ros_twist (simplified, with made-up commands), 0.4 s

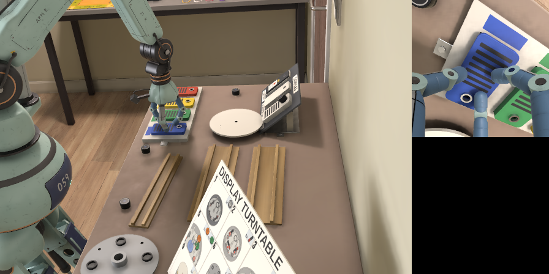R 312 315 36, 0 -1 -100, 1 100 -1, 32, tips 0 -27 144, 20 12 143, -19 12 143. Base. Camera 659 -982 803, -15 84 -53, 99 12 -10

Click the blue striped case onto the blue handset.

twist: {linear: {x: 0.001, y: 0.000, z: 0.048}, angular: {x: 0.00, y: 0.00, z: 0.00}}
gripper: {position: 0.063}
thumb: {thumb_x: 0.000, thumb_y: -0.057, thumb_z: 0.012}
index: {index_x: 0.058, index_y: 0.033, index_z: 0.015}
middle: {middle_x: -0.058, middle_y: 0.033, middle_z: 0.015}
cmd_vel: {linear: {x: 0.000, y: 0.000}, angular: {z: 0.000}}
